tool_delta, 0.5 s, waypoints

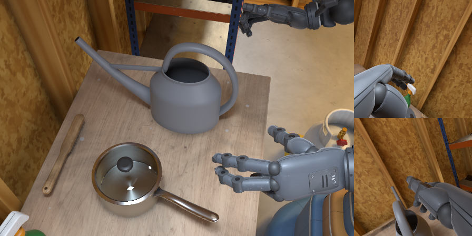R 184 639 695, -71 49 -51, -61 -5 79, 0, tips 67 95 80, 27 81 105, 6 85 111, -16 79 105. L 112 498 300, -57 49 66, 79 11 60, 96, tips 17 10 123, 29 -105 124, 6 -105 125, -13 -40 67. Camera 963, 0 81 58, 100 0 0

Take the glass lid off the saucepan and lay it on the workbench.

R500500500500500500500t500500500i500499500m500500500r500501501 L461476609498488496495t500494501i500505501m500503500r500500499
